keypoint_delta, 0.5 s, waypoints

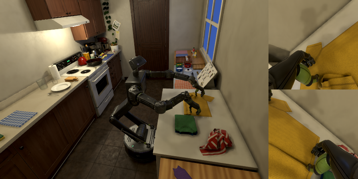R 486 944 1109, -3 100 1, 96 3 -28, 37, tips 15 21 124, 21 72 125, 4 73 125, -12 73 122, -28 75 109. L 644 948 1389, -4 100 1, -97 -4 25, 37, tips 15 -21 124, 21 -73 125, 4 -72 125, -13 -73 122, -28 -75 109. Base. Camera 1795, -6 49 87, 99 11 0

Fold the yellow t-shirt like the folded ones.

R513497497501499499501499499t500500500i500500500m500500500r500500500l500500500 L519495494506501500497501502t500500500i500500500m500500500r500500500l500500500 B501500500
